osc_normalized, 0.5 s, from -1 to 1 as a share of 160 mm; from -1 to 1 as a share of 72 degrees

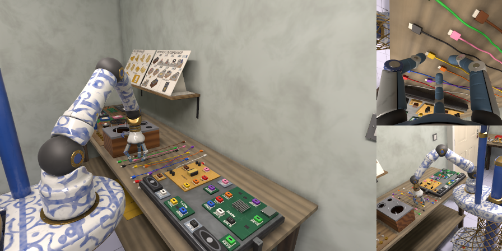R 421 327 49, 0 -10 -99, 100 -7 1, 50, tips 0 -39 147, 26 15 147, -26 15 147. Base. Camera 17 -637 588, 57 75 -33, 80 -60 2

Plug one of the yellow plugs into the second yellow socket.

[0.007, -0.056, -0.132, -0.002, -0.007, -0.007, 0.45, 0.000, 0.000, 0.000, -0.047, -0.027, 0.011, 0.047, -0.027, 0.011, 0.000, 0.000, 0.000]
